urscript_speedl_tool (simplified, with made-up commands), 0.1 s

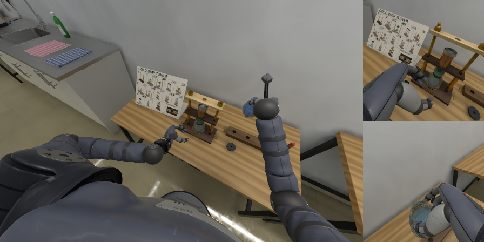R 369 420 429, -6 69 72, 100 0 8, 31, tips 14 15 124, 14 77 125, 6 45 63, -10 42 56, -22 42 51. L 18 541 315, 73 64 23, 30 0 -95, 37, tips 15 -21 124, 24 -73 126, 6 -73 125, -10 -40 66, -22 -39 59. Base. Camera 1453, 0 80 60, 100 0 0

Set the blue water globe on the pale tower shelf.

right: speedl(in_tool([0.162, -0.157, -0.041, 0.21, -0.01, -0.23]), a=5)
right: rq_move(212)
right: set_thumb([0.000, 0.000, 0.000])
right: set_index([0.000, 0.000, 0.000])
right: set_middle([0.000, 0.000, 0.000])
right: set_ring([0.000, 0.000, 0.000])
right: set_little([0.000, 0.000, 0.000])
left: speedl(in_tool([0.000, 0.000, 0.000, 0.00, 0.00, 0.00]), a=5)
left: rq_move(155)
left: set_thumb([0.000, 0.000, 0.000])
left: set_index([0.000, 0.000, 0.000])
left: set_middle([0.000, 0.000, 0.000])
left: set_ring([0.000, 0.000, 0.000])
left: set_little([0.000, 0.000, 0.000])
set_base([0.000, 0.000, 0.00])
